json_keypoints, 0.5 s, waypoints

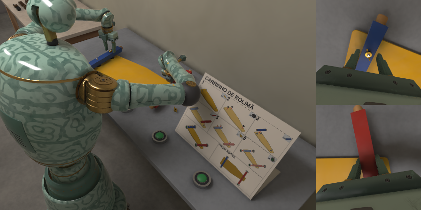R 615 -193 847, 45 2 -89, 4 -100 0, 37. L 612 309 873, -1 -1 -100, 17 -99 1, 48. Base. Camera -288 -768 1648, 59 46 -67, 62 -79 1
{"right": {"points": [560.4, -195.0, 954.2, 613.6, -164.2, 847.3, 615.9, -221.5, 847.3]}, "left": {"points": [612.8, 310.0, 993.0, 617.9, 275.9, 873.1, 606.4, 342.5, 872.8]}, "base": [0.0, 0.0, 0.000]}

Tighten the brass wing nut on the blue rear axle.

{"right": {"points": [560.2, -194.9, 954.5, 614.2, -182.7, 847.6, 615.0, -202.9, 847.6]}, "left": {"points": [613.1, 309.9, 989.8, 634.6, 284.5, 869.7, 589.4, 334.7, 870.0]}, "base": [0.0, 0.1, 0.000]}
